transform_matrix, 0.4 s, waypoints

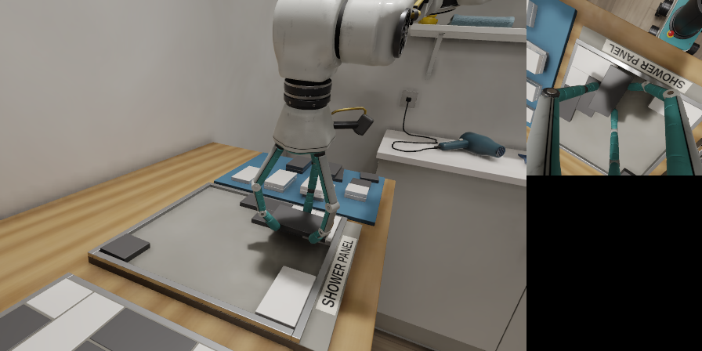R 459 -197 53, -2 -20 -98, 10 97 -20, 62, tips 0 -40 199, 31 18 200, -31 18 199. Base. Camera 373 253 303, 30 -88 -36, -93 -35 8
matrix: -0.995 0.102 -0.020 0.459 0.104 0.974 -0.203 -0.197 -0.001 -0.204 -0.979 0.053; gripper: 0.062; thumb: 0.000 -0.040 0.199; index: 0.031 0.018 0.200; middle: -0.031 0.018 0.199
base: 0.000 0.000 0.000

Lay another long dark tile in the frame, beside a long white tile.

matrix: -0.999 0.050 -0.011 0.458 0.051 0.978 -0.203 -0.184 0.000 -0.203 -0.979 0.049; gripper: 0.046; thumb: 0.000 -0.032 0.198; index: 0.029 0.013 0.199; middle: -0.029 0.013 0.198
